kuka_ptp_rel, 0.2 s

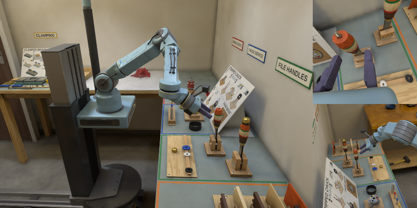R joints 5 54 -63 105 -38 -82 -90, 578 -371 197, 82 -10 -56, -12 -99 1, 46. Torso joints 514. Base. Camera 419 -1148 592, -6 91 -41, 100 6 -2

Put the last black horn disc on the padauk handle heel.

PTP_REL {A1 -2.20, A2 2.20, A3 -1.17, A4 5.98, A5 6.80, A6 7.50, A7 -1.84}
GRIP(42.4)
